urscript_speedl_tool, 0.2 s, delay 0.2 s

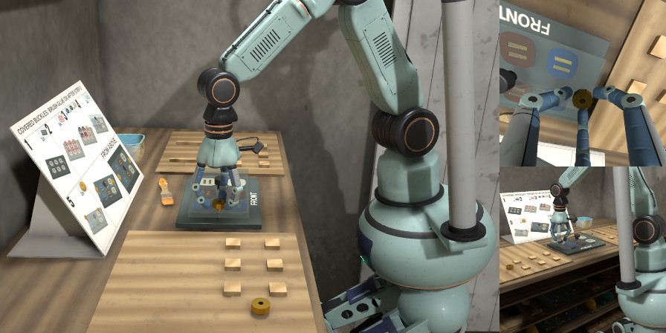R -54 476 1034, 2 100 -2, -19 -1 -98, 37, tips 0 -26 147, 23 14 146, -23 13 146. Base. Camera 539, 1 36 93, 100 -3 0

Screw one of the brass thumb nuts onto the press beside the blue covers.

speedl(in_tool([0.000, -0.002, 0.001, 0.01, 0.00, -2.14]), a=5)
rq_move(188)
set_thumb([0.000, 0.000, 0.000])
set_index([0.000, 0.000, 0.000])
set_middle([0.000, 0.000, 0.000])
set_base([0.000, 0.000, 0.00])
